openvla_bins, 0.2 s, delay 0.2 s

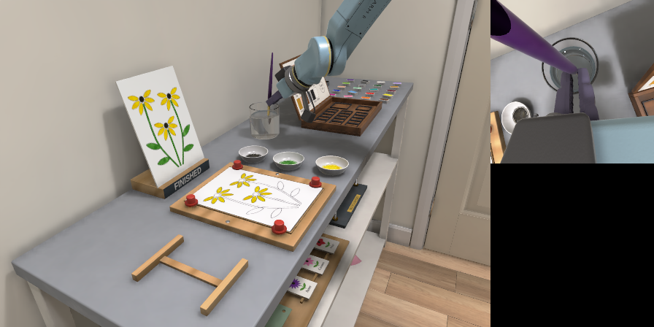R 70 -163 916, -55 37 75, 65 -37 66, 7. Camera 355, -5 -90 -44

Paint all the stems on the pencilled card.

120 134 117 128 128 128 0
